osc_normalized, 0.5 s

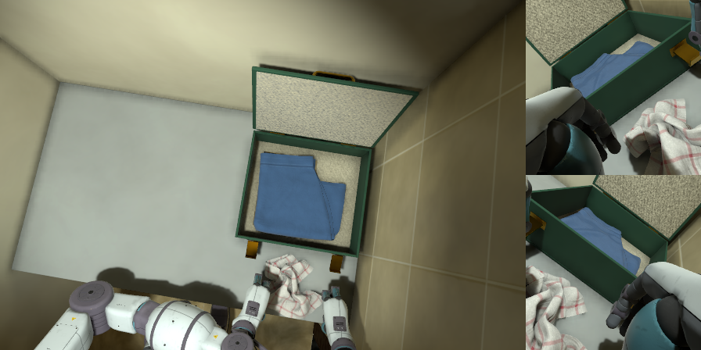R 234 -528 132, 0 -1 -100, 99 -11 0, 37, tips 21 29 153, 30 86 154, 6 87 154. L 270 -318 120, -1 0 -100, -97 26 1, 36, tips 22 -29 153, 30 -86 155, 6 -86 154. Base. Camera 467 -339 1330, 15 0 -99, -2 -100 0

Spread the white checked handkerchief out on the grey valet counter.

[-0.035, -0.002, -0.060, 0.000, 0.003, 0.009, 0.39, 0.000, 0.000, 0.000, 0.000, 0.000, 0.000, 0.000, 0.000, 0.000, -0.042, 0.001, -0.068, 0.000, -0.004, -0.007, 0.39, 0.000, 0.000, 0.000, 0.000, 0.000, 0.000, 0.000, 0.000, 0.000, 0.000, 0.000, 0.000]
